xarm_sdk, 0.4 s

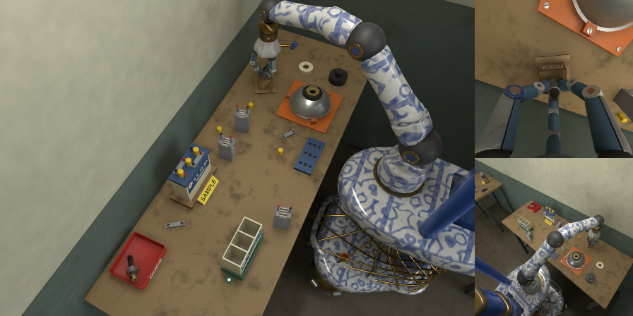R 610 -169 83, 1 0 -100, 10 99 0, 16, tips 0 -15 146, 14 8 146, -15 8 146. Base. Camera 253 745 1043, 25 -47 -85, -90 -44 -2
arm.set_servo_cartesian([609.6, -168.6, 83.0, 179.9, 0.3, 174.1])
arm.set_gripper_position(97)
arm.move_thumb(0.0, -15.3, 145.9)
arm.move_index(14.0, 7.8, 146.4)
arm.move_middle(-15.0, 8.1, 146.0)
base.move(0.0, 0.0, 0.0)

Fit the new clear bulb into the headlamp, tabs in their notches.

arm.set_servo_cartesian([609.5, -168.4, 119.9, 179.9, 0.3, 174.1])
arm.set_gripper_position(8)
arm.move_thumb(0.0, -5.8, 141.2)
arm.move_index(0.3, 0.9, 138.7)
arm.move_middle(-1.9, 1.1, 139.0)
base.move(0.1, -0.1, 0.0)
